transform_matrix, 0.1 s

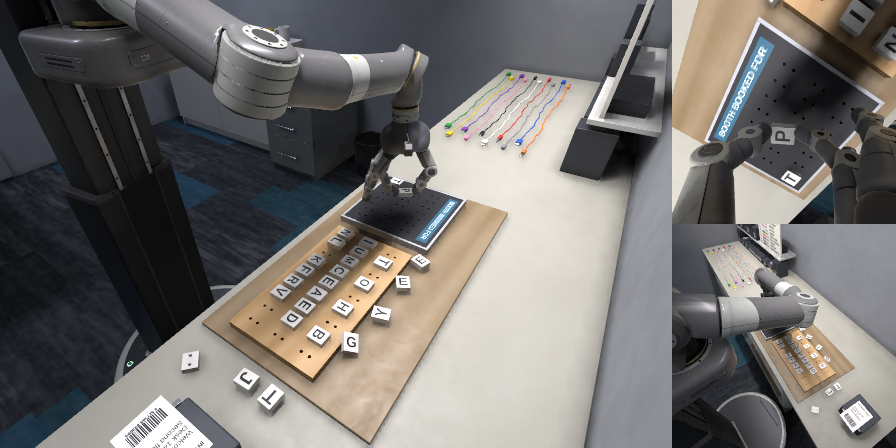R 546 303 873, 11 -3 -99, -94 -33 -9, 29, tips 0 -28 176, 30 96 176, 0 24 178, -30 95 176. Camera 755 -491 1373, -36 71 -60, 90 44 -2
matrix: 0.329 -0.938 0.110 0.546 -0.942 -0.334 -0.032 0.303 0.066 -0.093 -0.993 0.873; gripper: 0.029; thumb: 0.000 -0.028 0.176; index: 0.030 0.096 0.176; middle: 0.000 0.024 0.178; ring: -0.030 0.095 0.176

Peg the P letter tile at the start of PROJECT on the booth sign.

matrix: 0.048 -0.998 0.051 0.576 -0.999 -0.049 -0.016 0.346 0.018 -0.050 -0.999 0.867; gripper: 0.014; thumb: 0.000 -0.021 0.174; middle: 0.000 0.015 0.175
